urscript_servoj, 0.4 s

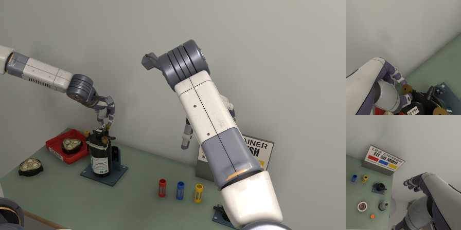R joints 104 53 -69 113 -101 98 -123, 513 -215 474, 0 0 -100, 100 0 0, 96, tips 15 -12 123, 21 106 124, 4 106 125, -13 107 122, -28 104 102. L joints 107 50 -123 101 58 -56 80, 619 285 208, -1 0 -100, -97 -26 1, 7, tips 15 -32 124, 16 -63 125, 6 -45 63, -10 -43 56, -22 -42 51. Torso joints 761. Camera 13 -544 875, 66 55 -52, 67 -74 6
servoj([1.8173, 0.9268, -1.1961, 1.9753, -1.7696, 1.7068, -2.1523]) # right
rq_move(0) # right
set_thumb([0.015, -0.012, 0.123]) # right
set_index([0.021, 0.106, 0.124]) # right
set_middle([0.004, 0.106, 0.125]) # right
set_ring([-0.013, 0.107, 0.122]) # right
set_little([-0.028, 0.104, 0.102]) # right
servoj([1.8603, 0.8706, -2.1423, 1.7560, 1.0154, -0.9816, 1.3950]) # left
rq_move(236) # left
set_thumb([0.015, -0.032, 0.124]) # left
set_index([0.016, -0.063, 0.125]) # left
set_middle([0.006, -0.045, 0.063]) # left
set_ring([-0.010, -0.043, 0.056]) # left
set_little([-0.022, -0.042, 0.051]) # left
set_torso([0.761])

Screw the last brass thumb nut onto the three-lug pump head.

servoj([1.8151, 0.9280, -1.1974, 1.9782, -1.7717, 1.7052, -2.1510]) # right
servoj([1.8594, 0.9633, -2.1558, 1.6581, 1.4497, -0.6079, 0.4218]) # left
rq_move(255) # left
set_thumb([0.017, -0.050, 0.118]) # left
set_index([0.018, -0.046, 0.119]) # left
set_middle([0.006, -0.044, 0.064]) # left
set_little([-0.021, -0.042, 0.051]) # left
set_torso([0.763])
